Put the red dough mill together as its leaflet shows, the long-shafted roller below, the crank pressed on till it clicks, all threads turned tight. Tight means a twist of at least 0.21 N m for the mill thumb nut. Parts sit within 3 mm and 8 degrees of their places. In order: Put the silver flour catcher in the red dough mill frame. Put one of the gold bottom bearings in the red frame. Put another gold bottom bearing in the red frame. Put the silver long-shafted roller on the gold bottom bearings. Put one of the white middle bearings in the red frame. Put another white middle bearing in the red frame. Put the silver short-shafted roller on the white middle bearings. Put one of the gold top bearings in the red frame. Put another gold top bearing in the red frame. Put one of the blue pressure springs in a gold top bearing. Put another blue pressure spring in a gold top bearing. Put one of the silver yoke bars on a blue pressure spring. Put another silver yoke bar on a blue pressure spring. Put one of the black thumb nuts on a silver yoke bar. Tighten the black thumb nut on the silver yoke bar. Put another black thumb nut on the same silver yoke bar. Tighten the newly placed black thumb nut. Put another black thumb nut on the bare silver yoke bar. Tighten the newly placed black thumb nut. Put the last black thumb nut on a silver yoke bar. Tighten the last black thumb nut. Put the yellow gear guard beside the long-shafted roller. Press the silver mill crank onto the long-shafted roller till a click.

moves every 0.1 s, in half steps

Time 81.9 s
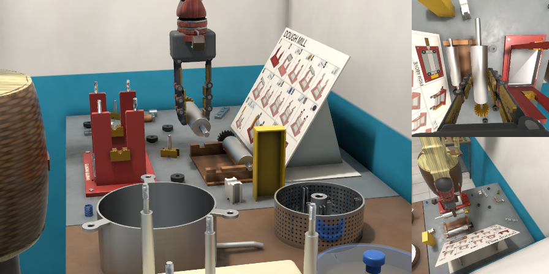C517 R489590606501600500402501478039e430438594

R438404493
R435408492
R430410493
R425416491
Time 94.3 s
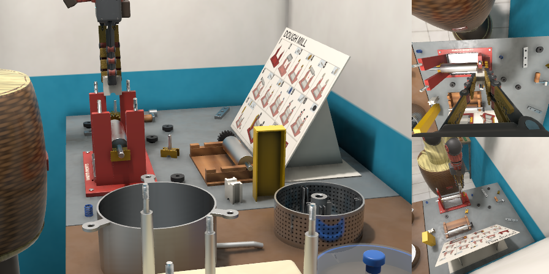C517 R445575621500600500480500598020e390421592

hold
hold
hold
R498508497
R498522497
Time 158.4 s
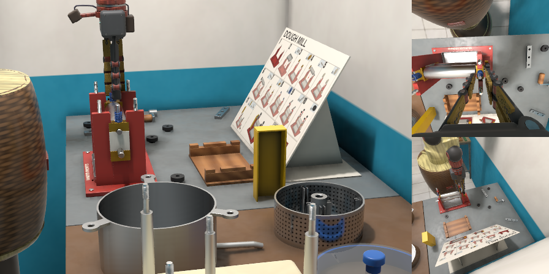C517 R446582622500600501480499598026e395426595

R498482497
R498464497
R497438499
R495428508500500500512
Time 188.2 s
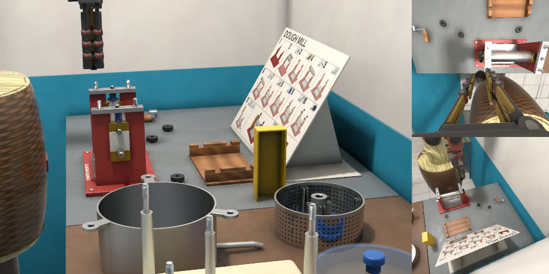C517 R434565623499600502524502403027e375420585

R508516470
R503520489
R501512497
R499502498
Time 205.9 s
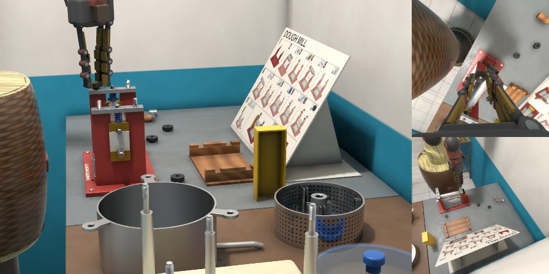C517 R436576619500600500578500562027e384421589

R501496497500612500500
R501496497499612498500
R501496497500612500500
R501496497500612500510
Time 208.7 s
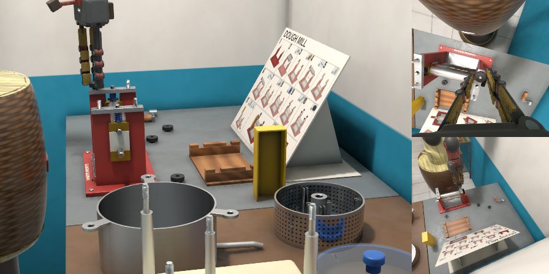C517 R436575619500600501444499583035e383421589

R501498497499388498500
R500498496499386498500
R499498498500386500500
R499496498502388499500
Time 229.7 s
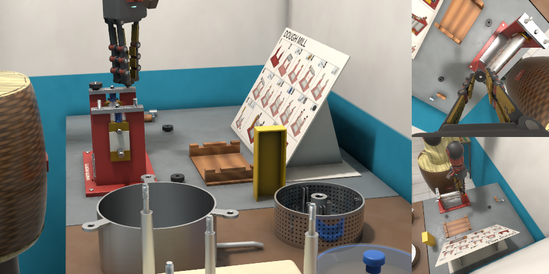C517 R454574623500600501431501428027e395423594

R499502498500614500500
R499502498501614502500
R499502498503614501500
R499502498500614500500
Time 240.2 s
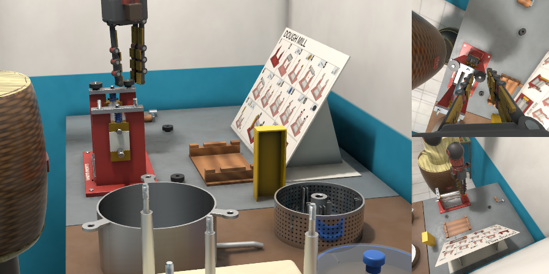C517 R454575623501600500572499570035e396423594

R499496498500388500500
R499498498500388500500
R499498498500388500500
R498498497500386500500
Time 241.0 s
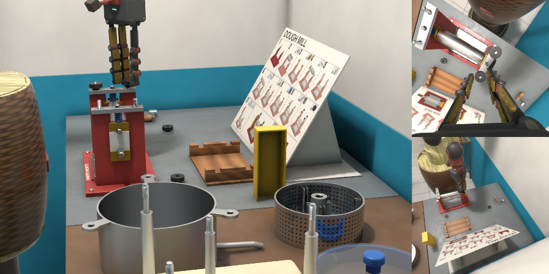C517 R454575623501600501424500564035e396423594

R499498498500386500500
R500496496500386500500
R500498496500388500500
R498498497499388498500
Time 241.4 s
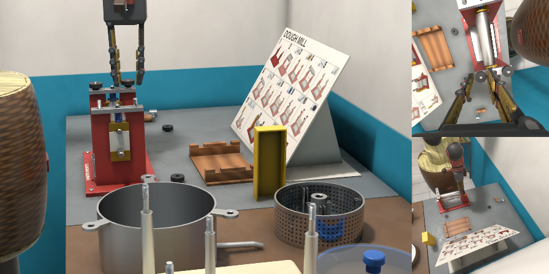C517 R454575623500600501401500487035e396423594

R497498499499388498500
R497496499502388499500
R499496498500388500500
R500496496500386500500
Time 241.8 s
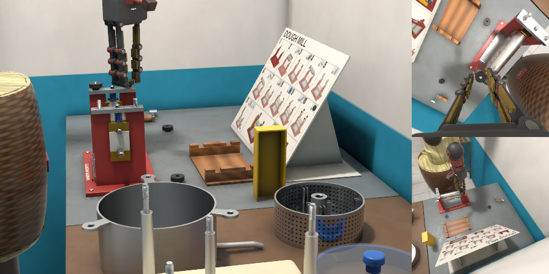C517 R454575623500600500443500418035e396423594

R498498497500386500485
R498498497502388499500
R499496498502396499500
R499496498500434500500
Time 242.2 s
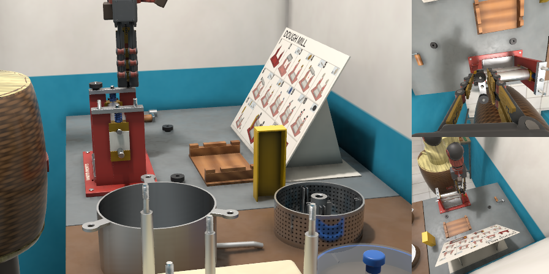C517 R454575623500600501517501401035e396424594

R499498498499482498500
R498498497500542500500
R498498497500588500500
R498498497500610500500
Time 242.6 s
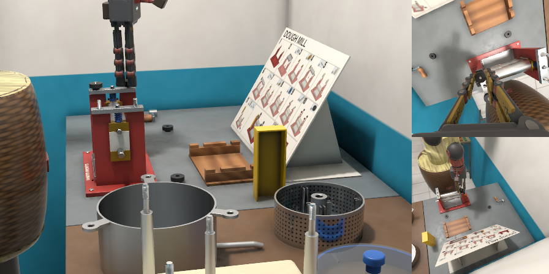C517 R454575623500600500479500402028e396424594

R499498498500614500500
R499496498501614502500
R499496498503612501500
R499496498500612500500
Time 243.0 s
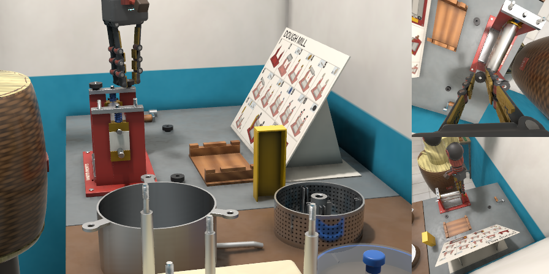C517 R454575623500600501413501450028e396424594

R499496498500612500500
R500496500500612500500
R500496500503614501500
R501496497503614501500
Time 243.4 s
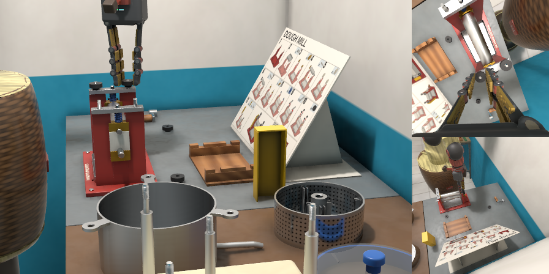C517 R453575623500600501405500531027e396423594

R501496497500614500500
R501496497500612500500
R501496497502612499500
R501496497502614499500
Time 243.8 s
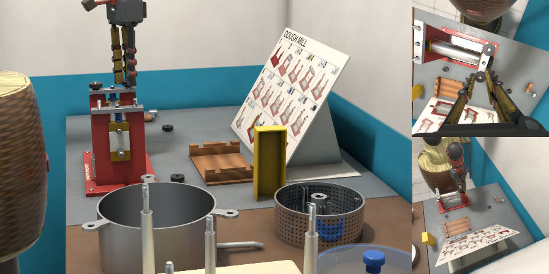C517 R453576623501600501459500591027e396423594

R501496497500614500500
R501496497502612499500
R501496497502612499500
R501496497502612499500
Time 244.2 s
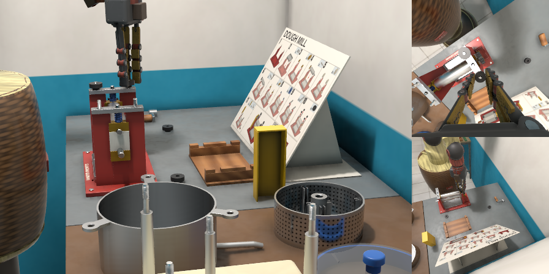C517 R453576623501600500540499592027e396423594

R501496497502614499500
R501496497502614499500
R501496497500612500500
R501496497500612500500
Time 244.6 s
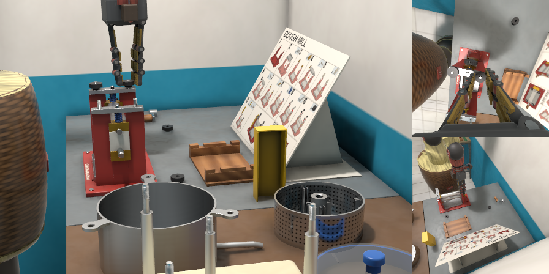C517 R453576623501600500595499532027e396423594

R501496497502614499500
R501496497502614499500
R501496497500612500510
R501496497500612500508
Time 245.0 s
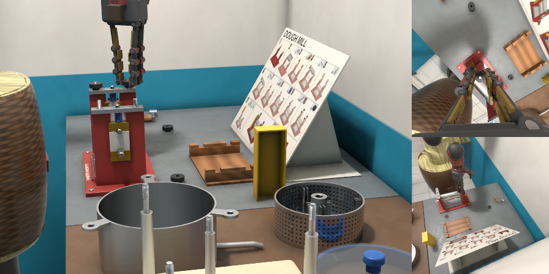C517 R453576623501600500587499451027e396424594

R501494497500606500500
R501494497502566499500
R498498497500524500500
R496498498500504500500
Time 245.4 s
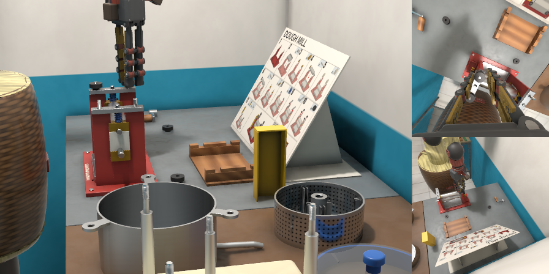C517 R454575623501600500561500421035e396423594

hold
hold
hold
R498498497500454500500
R498498497500408500500
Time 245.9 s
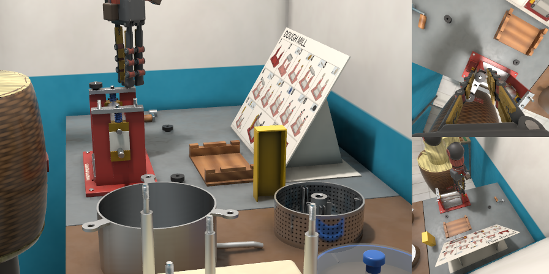C517 R454575623501600500570499429035e396423594

R499498498500388500500
R499496498500386500500
R499496498500386500500
R498498497500388500500
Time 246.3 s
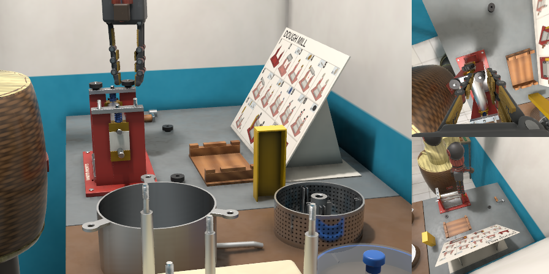C517 R454575623501600500600499504035e396423594

R498498497502388499500
R498498497502388499500
R499496498500388500500
R499496498499386498500
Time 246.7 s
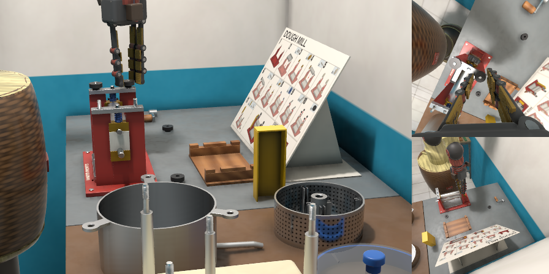C517 R453575623501600501564499577035e396423594

R501496497499386498500
R498498497500388500500
R498498497500388500500
R499498498500388500500
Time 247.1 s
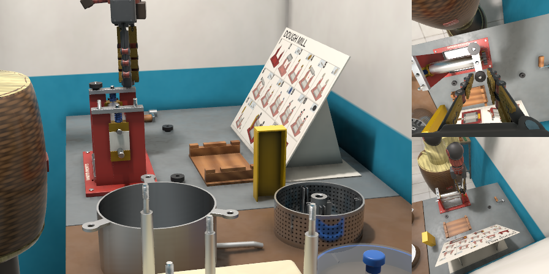C517 R454575623501600501486499599035e396423594

R499496498500388500500
R499496498500386500500
R498498497499386498500
R498498497499388498500
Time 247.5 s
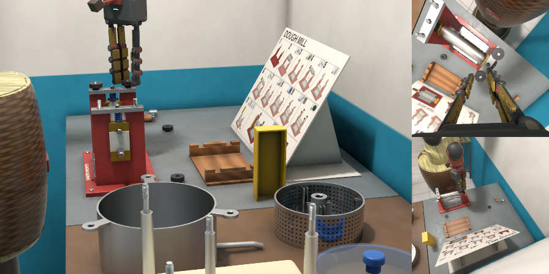C517 R454575623501600501417500556035e396423594

R499496498500388500500
R501496497502388499500
R500498496502388499500
R498498497500386500500
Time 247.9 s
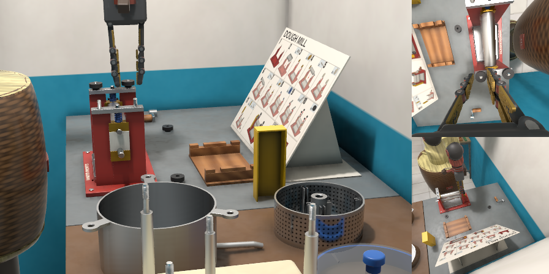C517 R454575623500600501403501477035e396424594

R499496498499386498500
R499498498499388498500
R496498498500388500500
R498496497500388500485
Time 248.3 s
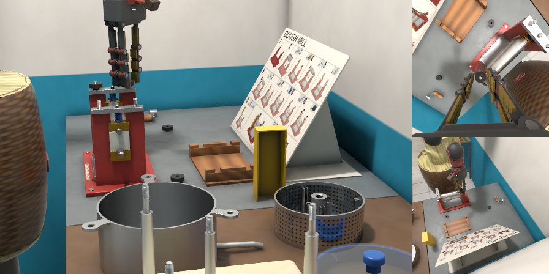C517 R454576623500600500452500412035e396424594

R499496498502388499500
R499496498502394499500
R498498497500432500500
R498498497500482500500
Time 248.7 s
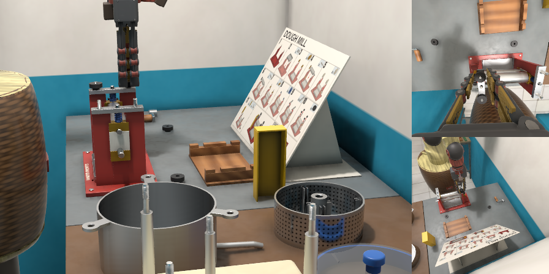C517 R454575623500600500520500402031e396424594

R499498498500544500500
R499498498500590500500
R499496498500610500500
R499496498500612500500
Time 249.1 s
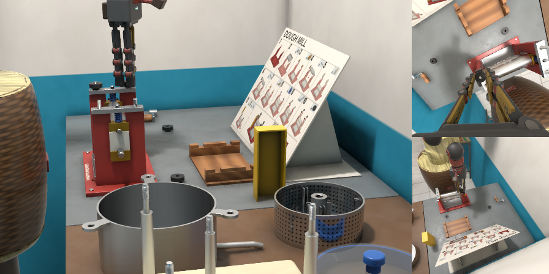C517 R454575623500600500468501405027e396424594

R499496498500612500500
R499496498500612500500
R499496498501614502500
R499496498501614502500
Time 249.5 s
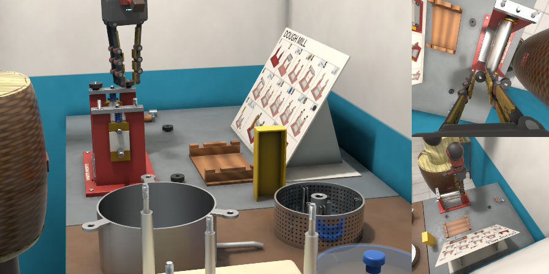C517 R453575623500600501409501459027e396424594

R499496498501612502500
R500496500500612500500
R500496500500614500500
R502496499503614501500
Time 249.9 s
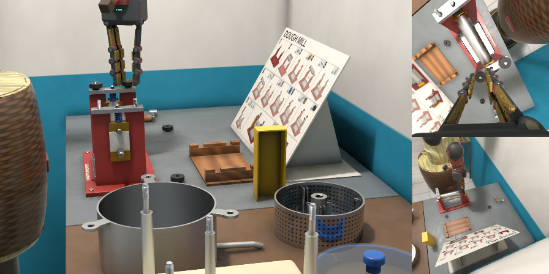C517 R453575623501600500409501541027e396424594

R502496499503612501500
R502496499502612499500
R502496499502614499500
R502496499502614499500
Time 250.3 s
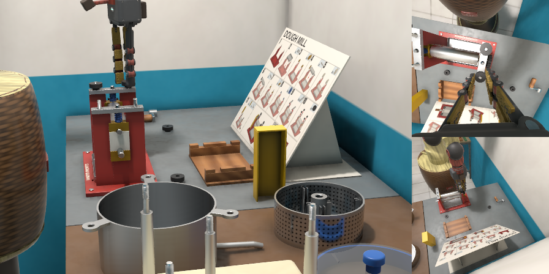C517 R453576623501600500469500595027e396423594

R502496499502614499500
R501496497502612499500
R501496497502612499500
R501496497502614499500
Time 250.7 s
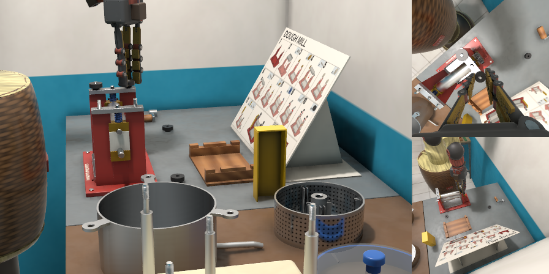C517 R453576623501600500549499587027e396423594

R501496497502614499500
R501496497502612499500
R501496497502612499500
R501496497500614500500
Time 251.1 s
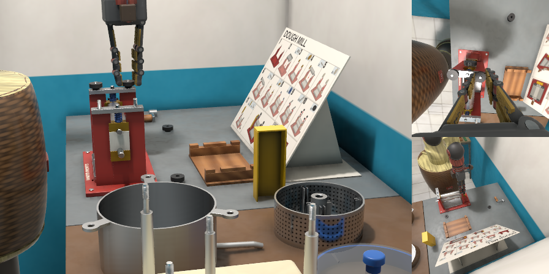C517 R453576623501600500598499522027e396423594

R501496497500614500500
R501496497502614499510
R501494497502614499508
R501494497500606500500
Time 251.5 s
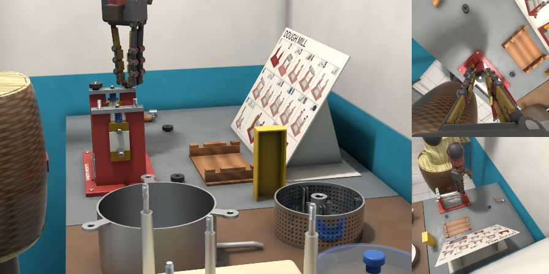C517 R454576623501600500581499442028e396424594

R501496497500566500500
R498498497500524500500
hold
hold
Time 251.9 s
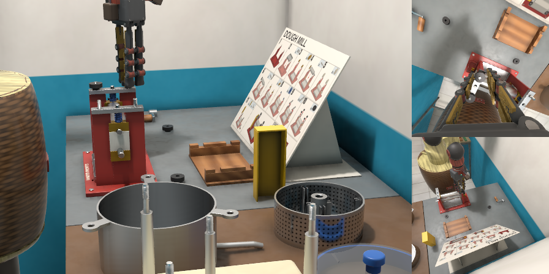C517 R454575623501600500561499420035e396423594

R496498498
hold
hold
hold
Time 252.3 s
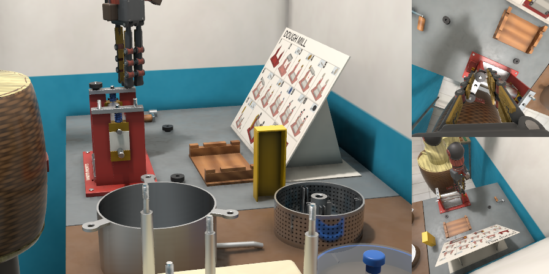C517 R454575623501600500561499421035e396423594

R499496498500456500500
R499496498500412500500
R498498497500394500500
R498498497500394500500
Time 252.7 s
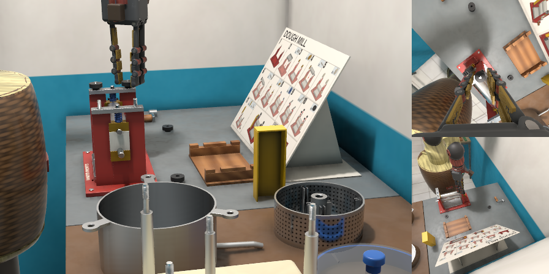C517 R453575623501600500595499470035e396423594

R500498496500394500500
R501496497500392500500
R499496498500392500500
R499496498502394499500
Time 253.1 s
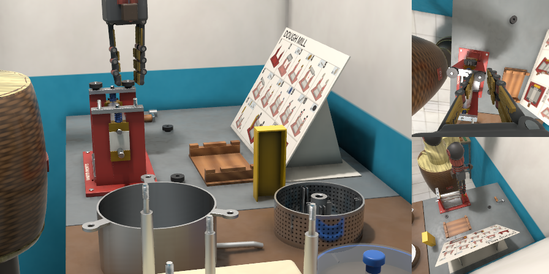C517 R454575623501600500588499547035e396423594

R498498497502394499500
R498498497500394500500
R499498498500392500500
R499496498500392500500
